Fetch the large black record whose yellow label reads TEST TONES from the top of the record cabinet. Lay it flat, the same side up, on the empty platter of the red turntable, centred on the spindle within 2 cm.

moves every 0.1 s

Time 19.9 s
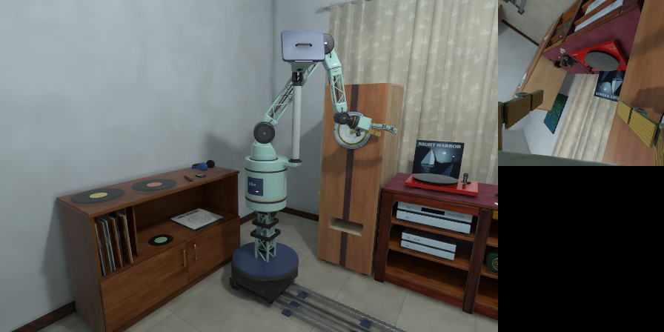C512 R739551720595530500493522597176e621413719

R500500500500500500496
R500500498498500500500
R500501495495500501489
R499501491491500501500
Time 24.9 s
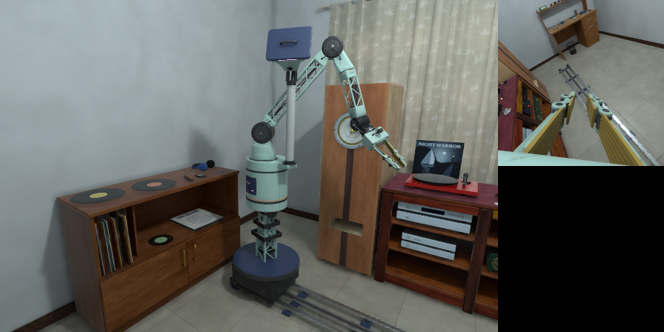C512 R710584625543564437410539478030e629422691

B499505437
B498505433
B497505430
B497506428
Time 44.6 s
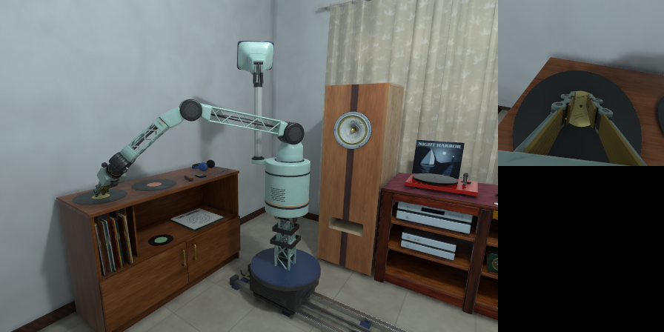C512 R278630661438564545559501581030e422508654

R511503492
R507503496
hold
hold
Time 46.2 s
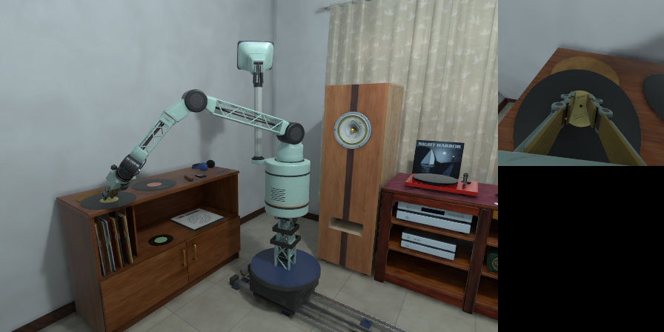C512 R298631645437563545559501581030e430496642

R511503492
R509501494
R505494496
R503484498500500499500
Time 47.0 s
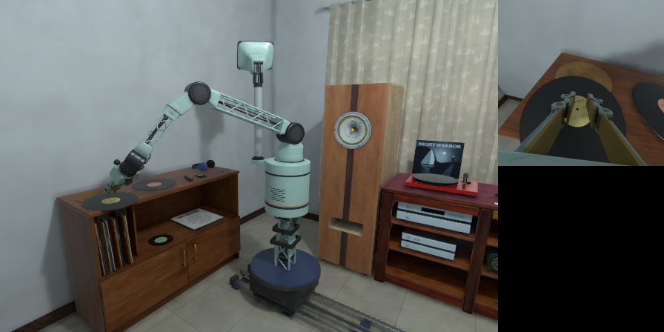C512 R306620641435560547554493584030e436486638

R519491497516492500500
R519492497517491501500
R520491497517491501500
R520491496517492501500
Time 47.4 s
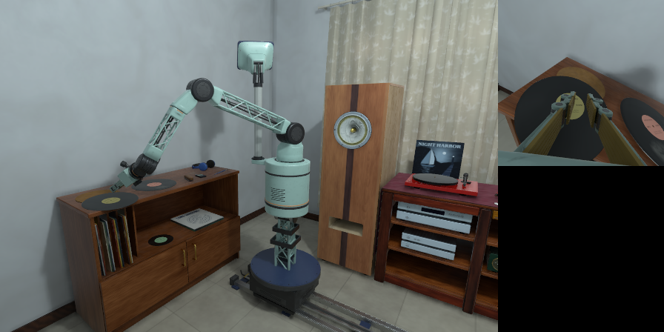C512 R314616640428548549542474587030e440483633

R519491496516492501500
R519492496516492501500
R519492497516492501500
R519492496517492501500
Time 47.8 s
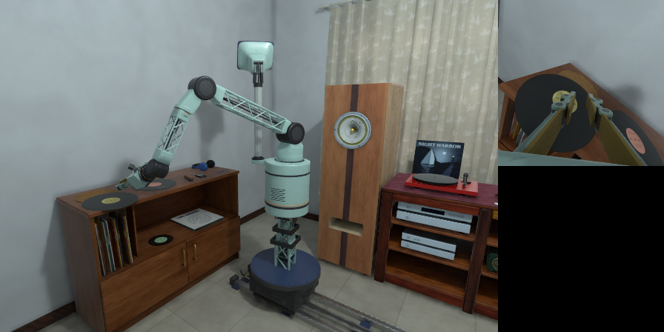C512 R322612638421537548530455584030e443481629

R520492496517492501500
R519492496516492501500
R519492497516492502500
R519492497516492502500
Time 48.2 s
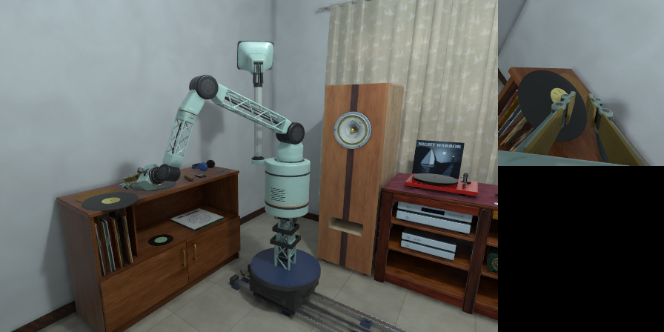C512 R331608636414525544520436575030e446480626

R519492496516492501500
R519491496516492501500
R519491496516491502500
R519492496516491502500
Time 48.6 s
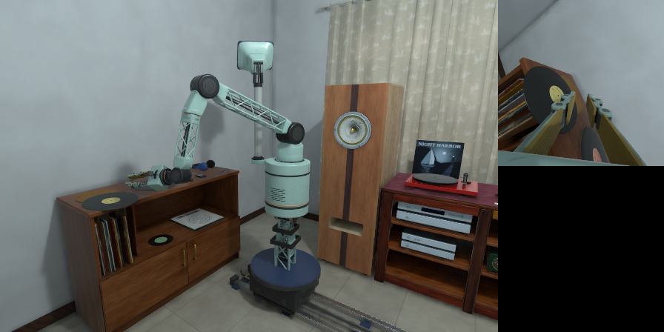C512 R339605634408516536510421560030e448479624

R519492497516492502500
R519491497516492502500
R519491497516491502500
R518491496516491502500
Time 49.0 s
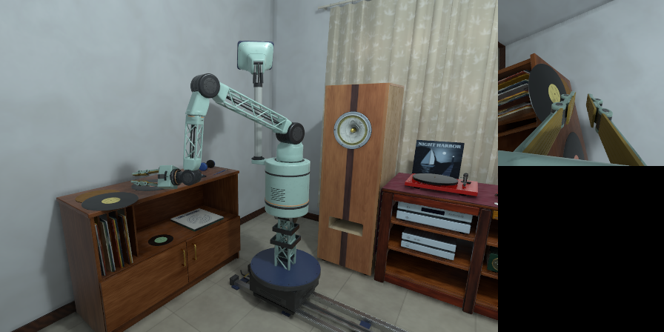C512 R347601632404508526504409542030e448479623

R518492496516491502500
R519492497515491502500
R519492498515491502500
R518492497516491502500
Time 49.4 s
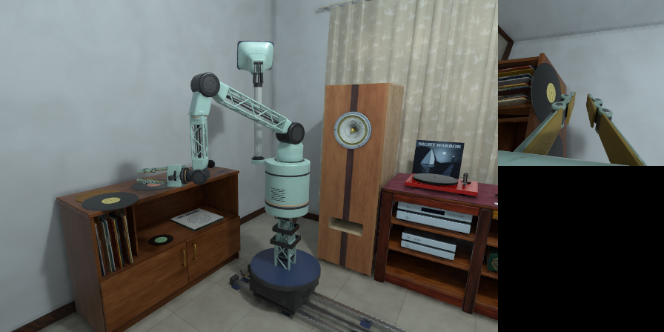C512 R356597630401503513500402521030e448477625

R516493497514492502500
R514494498512493502500
R510496498509495501500
R507497499506496501500
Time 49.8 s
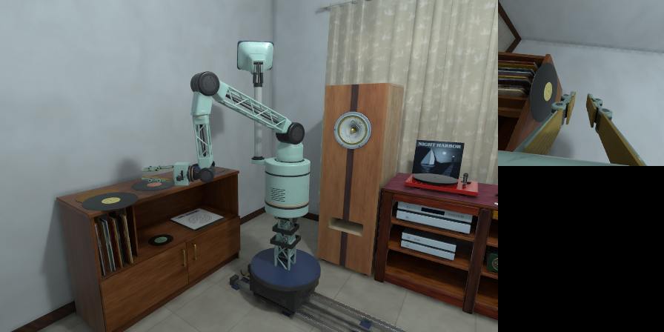C512 R362595629400501503499400503030e447476627

R503498500503498501500
hold
hold
R500500500
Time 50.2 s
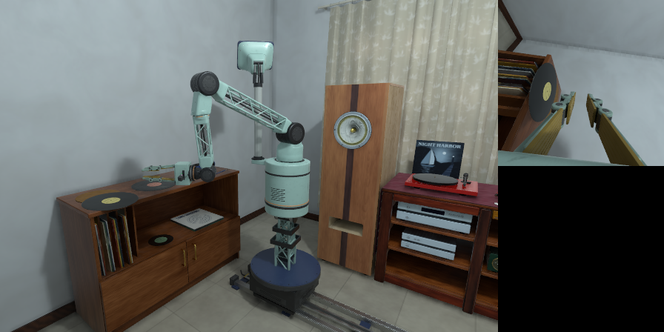C512 R363594629400500501500400500030e447476628

hold
hold
R500508497
R499517492
R498527487
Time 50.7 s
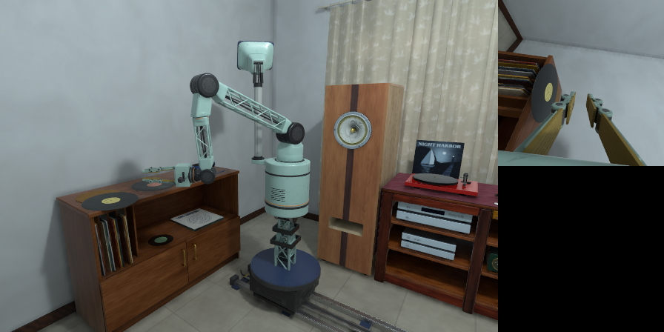C512 R363597627400500501500400501030e446479626

R497533483
R497541480
R496546480
R495549483
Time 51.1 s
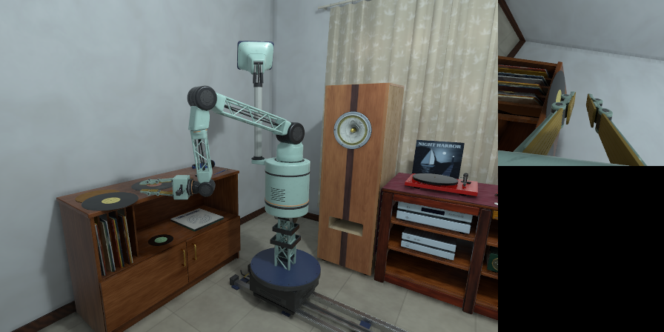C512 R361614620400499502501400501030e444496617

R492550487
R485547493
R477543498
R468529502
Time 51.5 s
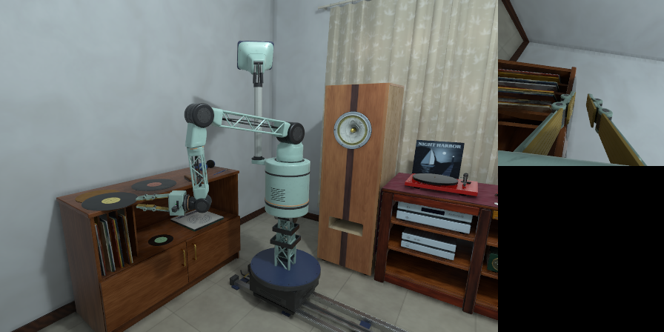C512 R354633616400498503502400501030e440517614

R462513504
R464503503
R468501503
R473499501
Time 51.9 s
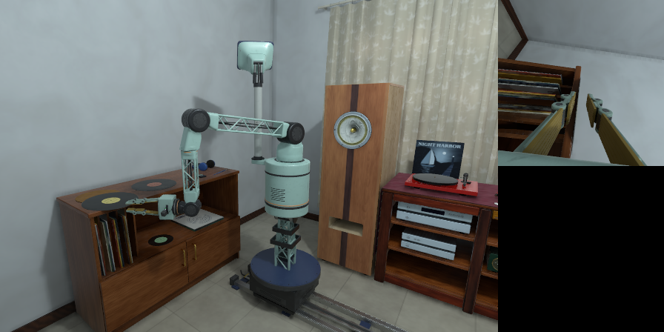C512 R340637617400498503502400501030e434521621

R475498501
R480499501
R485499501
R492499500
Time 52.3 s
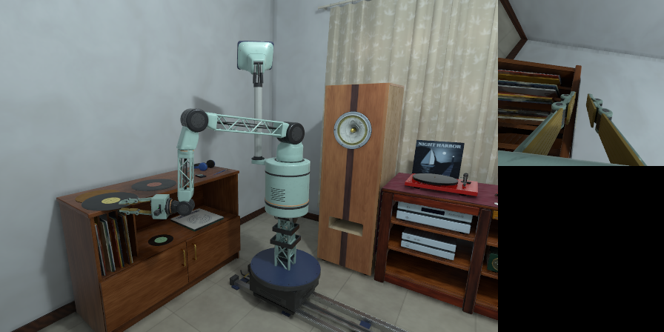C512 R331637617400499502501400501030e432521625

R497499500
R500500501
hold
hold
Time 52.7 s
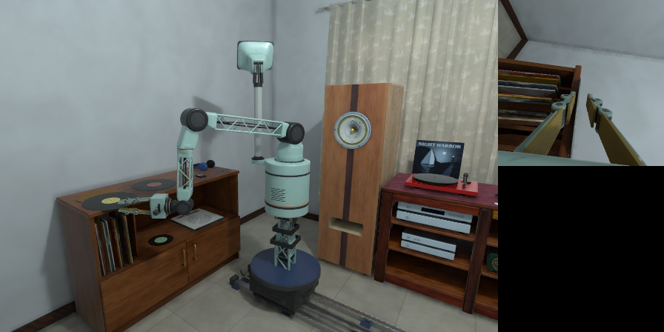C512 R330637618400500501500400501030e431521626

hold
R500500500500500500469
hold
hold
hold
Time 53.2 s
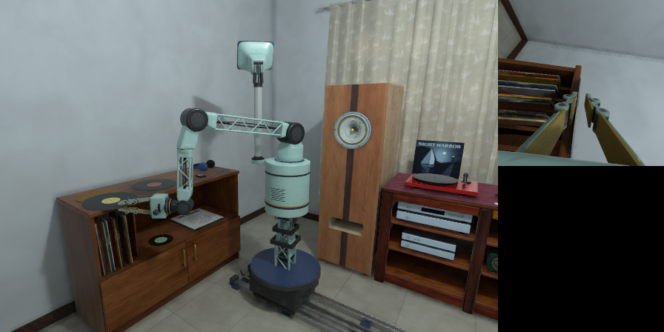C512 R330637618400500501500400501015e431521626

hold
hold
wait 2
R501494499
R503484498500499500500
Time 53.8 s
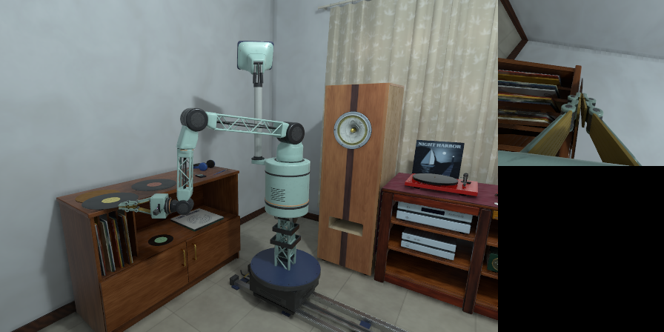C512 R331636618400500501500400501001e432520626

R506471495500498500500
R508459493501496500500
R513455488501493501500
R520456482500488501500
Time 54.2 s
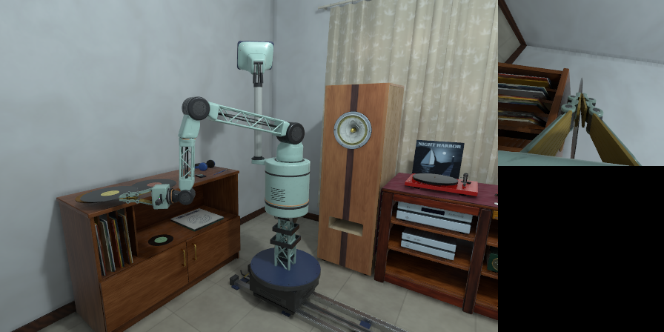C512 R334622614400501495499400501001e435504628

R525464477500483502500
R527474475500481502500
R528482474500479503500
R529484473500479503500
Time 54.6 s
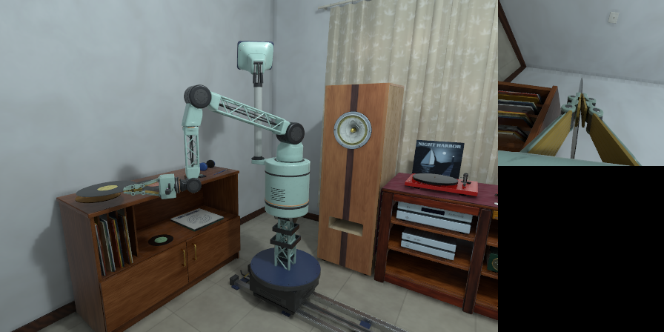C512 R346610604404502470498400500001e436491634

R529485474500479502500
R529485474500478502500
R529485474500478502500
R529486474500478502500
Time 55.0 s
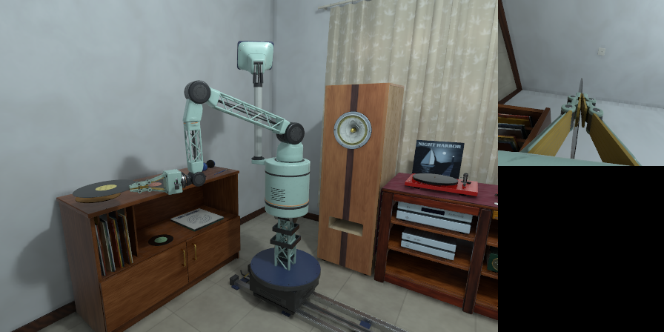C512 R358603593417501445499400500001e435485642

R529487474499478501500
R528488475499478501500
R529489475500477501500
R529491476500477501500
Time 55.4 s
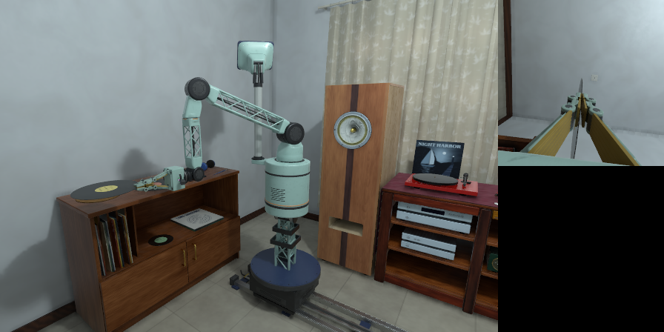C512 R370598582436500423499400500001e433480651

R529492476500478501500
R528493476500479501500
R528493476500479501500
R528494476499479501500
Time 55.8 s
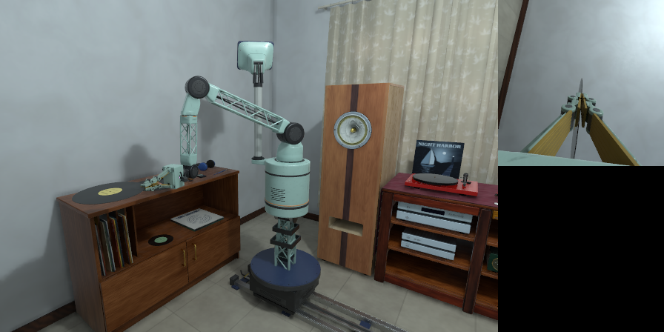C512 R382595572461500408499400500001e432479656

R528496476499479501500
R528497477500479501500
R527497477500479501500
R527497477500480501500
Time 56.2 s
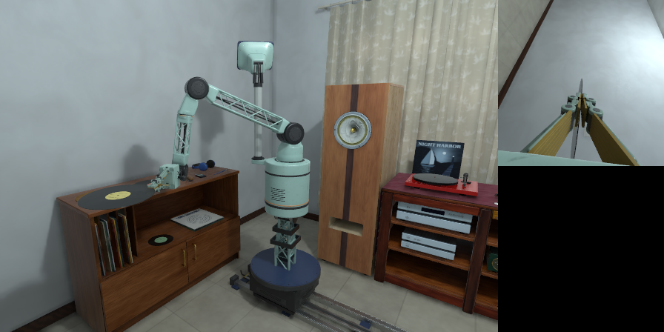C512 R393594561491500400499400500001e431480656

R528498477499480501500
R529498477499481501500
R527499477499482501500
R525498478499483500500
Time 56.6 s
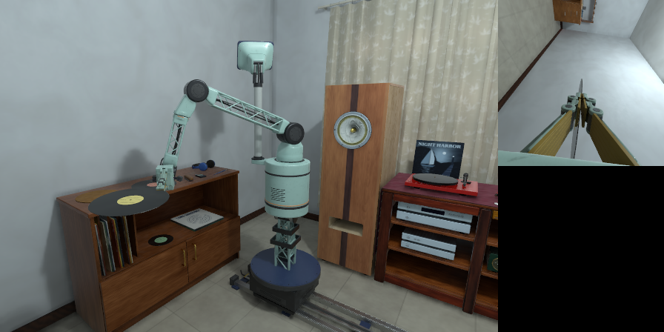C512 R405593551520501402500400499001e431484651

R520498483499486500500
R515499488499490500500
R508500494498495501500
R503500498
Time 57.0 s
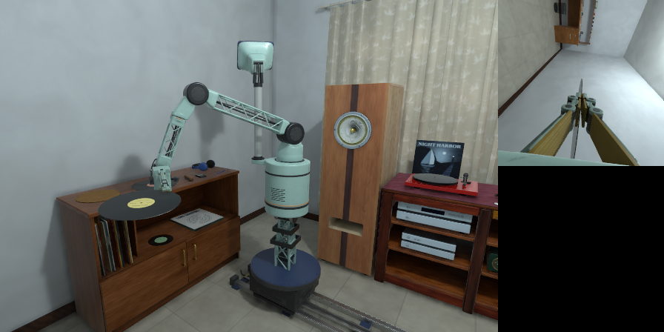C512 R411593546536501407500400499001e432488646

hold
hold
hold
hold
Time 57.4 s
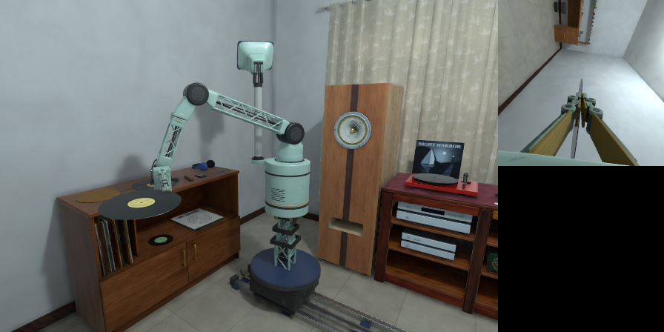C512 R412593546536500407500400500001e432488646

B500500502
B500500506
B500499512
B500499517
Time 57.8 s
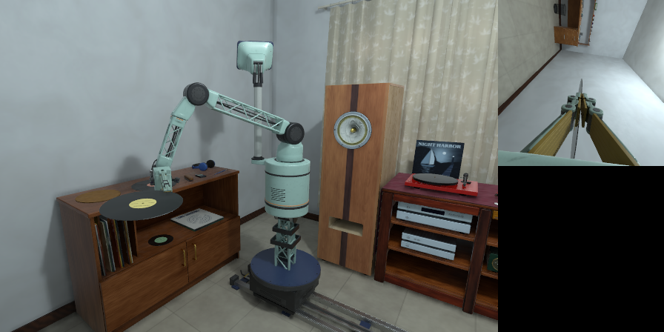C512 R414593543537500407500400500001e433488643

B500499522
B500499526
B499499531
B499498535
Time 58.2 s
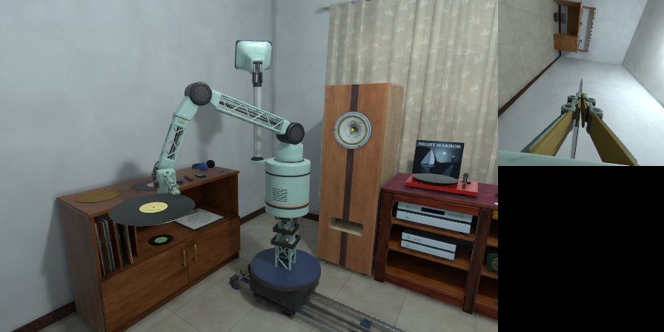C512 R427593532544500410500400500001e437488633

B500498540
B500497544
R500500499499501500500 B499497549
R501500500 B498496553
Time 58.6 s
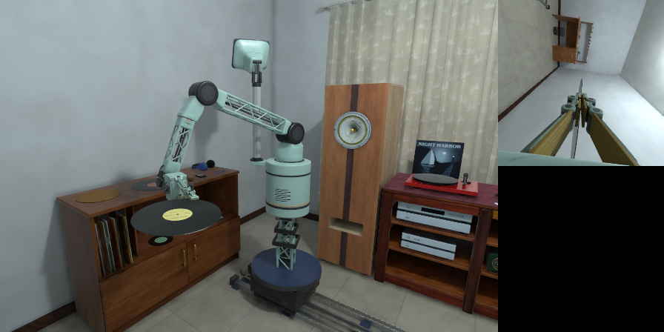C512 R450593514555500417500400500001e448488616

B499496557
B499496561
B498496564
B497495567
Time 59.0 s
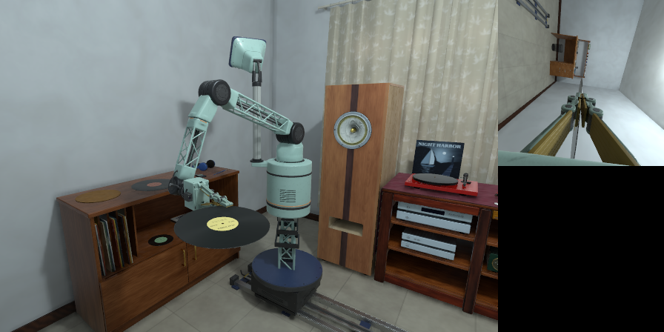C512 R486593495569500427500400500001e465488595

B497494571
B496494574
B496494576
B495494578
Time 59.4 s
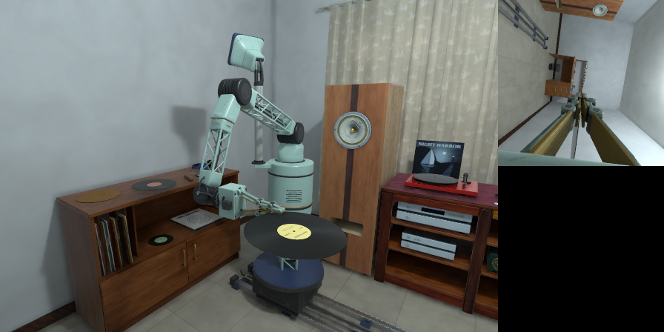C512 R533593480583500444500400500001e492488573

B494494581
R499500499 B494494583
B493494585
B492494587
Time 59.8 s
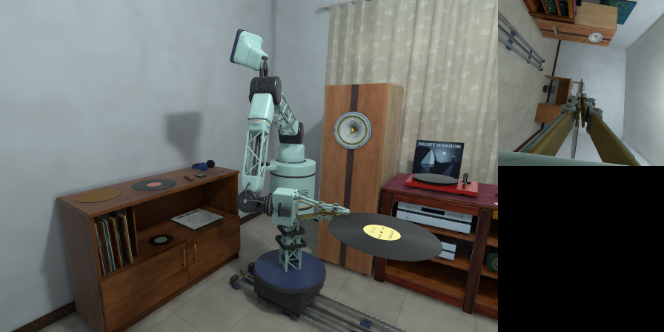C512 R589593474594500466500400500001e526488555

R500500500499500500500 B492494587
B491495588
B490495589
B490495590
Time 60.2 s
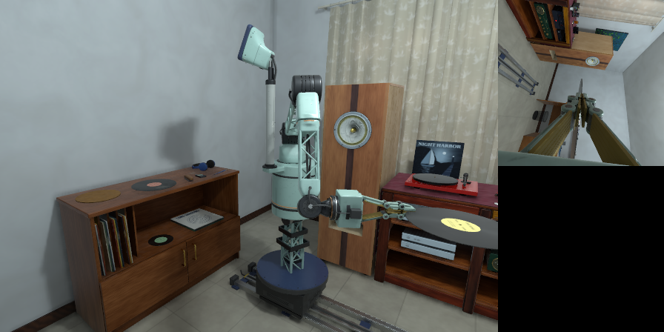C512 R648593482600500491500400501001e567488544

B490497590
B490498589
B490497588
B490498588
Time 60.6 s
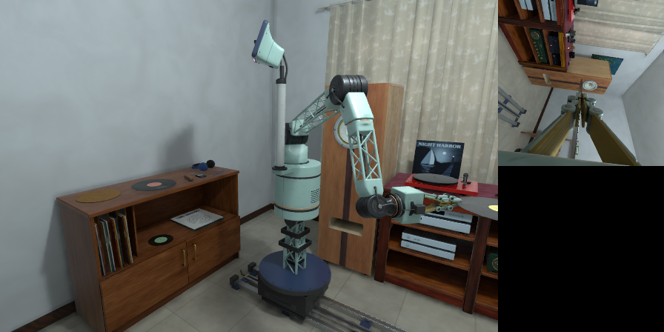C512 R703593505598500518500400501001e609488543

B490500587
B490500587
B490500585
B491501583
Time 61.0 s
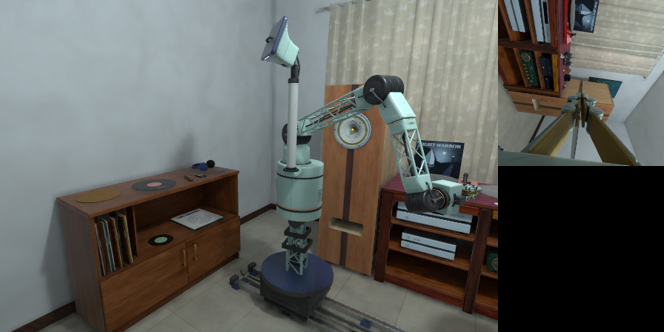C512 R749593539591501542500400501001e647488552

B492502581
R499499500500500500500 B492502579
B493502576
B494503573
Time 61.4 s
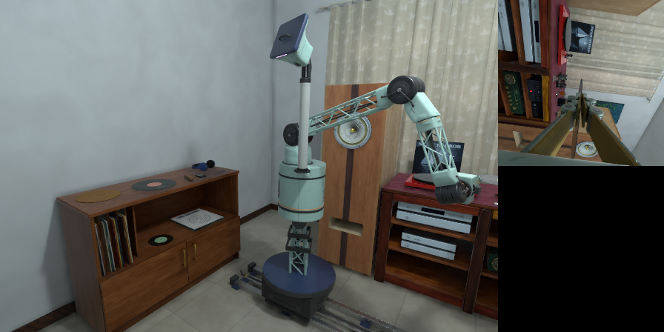C512 R780593578579501562501400501001e679487568

B494503570
B494502567
B495502564
B497503560
